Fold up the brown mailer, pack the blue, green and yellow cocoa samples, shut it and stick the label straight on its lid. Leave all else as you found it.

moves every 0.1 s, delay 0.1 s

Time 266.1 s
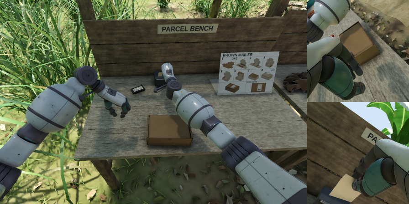C546 R516647462495562579497421561000t522549652i531564654m506567654e575629302 L452652370496600500400496503017t521461653i530423655m506423655e375622281 E500546

hold
hold
R501501499
Rt502511496i498488494
hold
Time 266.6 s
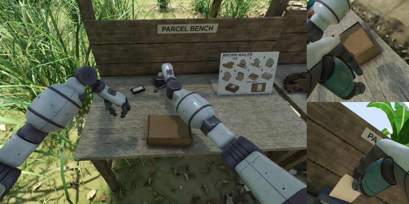C546 R516648461495562579497421562000t522549652i531564654m506567654e576629302 L452652370496600500400496503017t521461653i530423655m506423655e375622281 E500546

hold
hold
R500499486501500500500
R501499471501501500500
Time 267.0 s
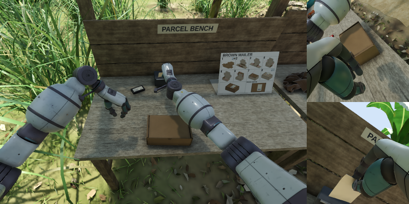C546 R516648461495562579497421561000t521549652i529563654m506567654e576630301 L452652370496600500400496503017t521461653i530423655m506423655e375622281 E500546

R503500455502502500500e525519469
R504497448503502500500e527520464
R504498444503502500500e527520460
R503499443503502500500e524519459
